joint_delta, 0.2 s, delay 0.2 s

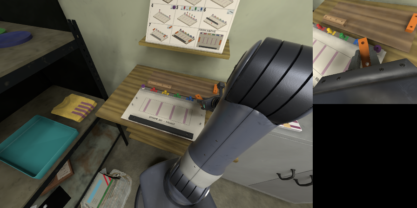R joints 58 17 118 76 43 59, 390 -246 92, 78 1 -63, 5 -100 4, 25. Torso joints 379. Base. Camera 15 131 601, 63 -18 -76, -28 -96 0

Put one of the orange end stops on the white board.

R463424624708358432475
